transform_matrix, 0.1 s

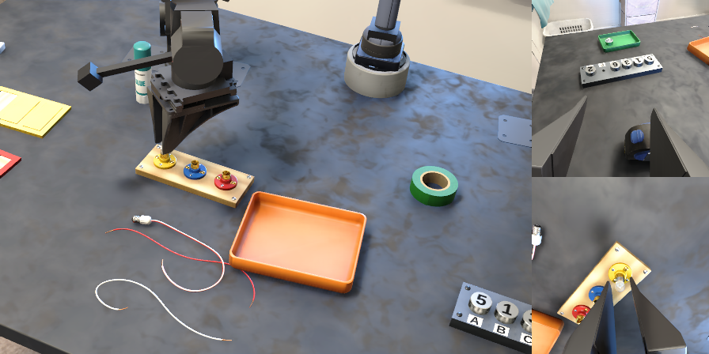R 313 -246 47, 0 0 -100, -73 -68 0, 23. L 297 334 105, 83 -37 -42, -48 -86 -19, 75. Camera 1079 53 705, -74 -15 -66, -25 97 6
right matrix: 0.682 -0.731 0.004 0.313 -0.731 -0.682 -0.001 -0.246 0.003 -0.002 -1.000 0.047; gripper: 0.023
left matrix: 0.289 -0.480 0.828 0.297 -0.358 -0.857 -0.371 0.334 0.888 -0.190 -0.419 0.105; gripper: 0.075

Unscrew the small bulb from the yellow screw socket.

right matrix: 0.514 -0.858 0.010 0.312 -0.858 -0.514 0.001 -0.248 0.004 -0.010 -1.000 0.049
left matrix: 0.289 -0.479 0.829 0.297 -0.358 -0.857 -0.371 0.334 0.888 -0.190 -0.419 0.105
